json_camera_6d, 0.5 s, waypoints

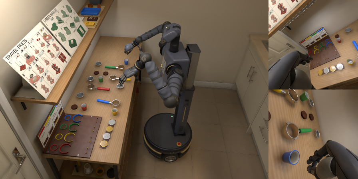R -72 -400 2427, -18 38 91, -92 27 -29, 0, tips 15 37 125, 24 51 126, 6 52 126, -10 40 66, -21 39 60. L -31 -53 1506, 1 75 66, 100 -5 4, 96, tips 15 12 123, 21 -106 124, 4 -106 125, -13 -107 122, -28 -104 102. Base. Camera 1440, -1 -75 -66
{"right": {"position": [-0.072, -0.400, 2.427], "rotation": [0.356, 0.886, -0.297, -0.917, 0.269, -0.295], "gripper": 0.000, "thumb": [0.015, 0.037, 0.125], "index": [0.024, 0.051, 0.126], "middle": [0.006, 0.052, 0.126], "ring": [-0.010, 0.040, 0.066], "little": [-0.021, 0.039, 0.060]}, "left": {"position": [-0.031, -0.053, 1.506], "rotation": [-0.061, -0.660, 0.749, 0.998, -0.047, 0.040], "gripper": 0.096, "thumb": [0.015, 0.012, 0.123], "index": [0.021, -0.106, 0.124], "middle": [0.004, -0.106, 0.125], "ring": [-0.013, -0.107, 0.122], "little": [-0.028, -0.104, 0.102]}, "base": [0.000, 0.000, 0.000]}

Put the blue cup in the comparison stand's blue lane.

{"right": {"position": [-0.091, -0.359, 2.444], "rotation": [0.356, 0.886, -0.297, -0.917, 0.269, -0.295], "gripper": 0.061, "thumb": [0.015, 0.008, 0.125], "index": [0.024, 0.085, 0.126], "middle": [0.006, 0.085, 0.126], "ring": [-0.010, 0.041, 0.066], "little": [-0.021, 0.039, 0.060]}, "left": {"position": [-0.031, -0.054, 1.506], "rotation": [-0.061, -0.660, 0.749, 0.998, -0.047, 0.040], "gripper": 0.096, "thumb": [0.015, 0.012, 0.123], "index": [0.021, -0.106, 0.124], "middle": [0.004, -0.106, 0.125], "ring": [-0.013, -0.107, 0.122], "little": [-0.028, -0.104, 0.102]}, "base": [0.000, 0.000, 0.000]}
